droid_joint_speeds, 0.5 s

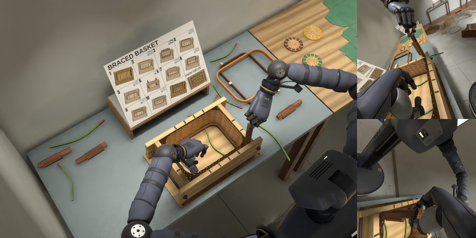R joints 94 54 -84 102 132 -77 -93, 459 -145 1050, 23 26 -94, -69 72 3, 8, tips 16 30 125, 15 62 126, 7 45 62, -11 43 56, -21 38 54. L joints 99 47 -107 103 127 -44 -37, 481 84 963, -14 -15 -98, -23 97 -12, 9, tips 18 -30 107, 18 -64 108, 6 -43 74, -10 -40 66, -22 -39 59. Torso joints 669. Base. Camera -32 555 2410, 42 -30 -86, -59 -81 0

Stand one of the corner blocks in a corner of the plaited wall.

[0.00, 0.00, 0.00, 0.00, 0.00, 0.00, 0.00, 1.00, 0.000, 0.000, 0.000, 0.000, 0.000, 0.000, 0.000, 0.000, 0.000, 0.000, 0.000, 0.000, 0.000, 0.000, 0.000, -0.07, 0.82, 0.06, 0.28, 0.02, 0.01, -0.42, 0.91, 0.000, 0.000, 0.000, 0.000, 0.000, 0.000, 0.000, 0.000, 0.000, 0.000, 0.000, 0.000, 0.000, 0.000, 0.000, 0.001, 0.000, 0.000, 0.000]
